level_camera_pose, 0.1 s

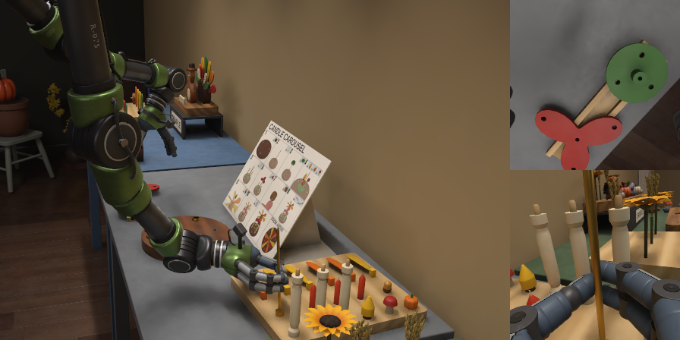R 71 580 1036, 72 4 -69, -69 2 -72, 0, tips 0 -5 144, 12 7 146, -12 8 146. L -286 520 1644, 0 100 0, -65 0 -76, 126, tips 0 75 145, 12 -74 147, -12 -74 147. Base. Camera 685, 1 32 95, 100 -3 0
R518645509572504431431502428000t500500500i500500500m500500500 L429630661500600500435500424126t500500500i500500500m500500500 B500500500

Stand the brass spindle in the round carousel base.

R517645509t500497500i500503500m500503500
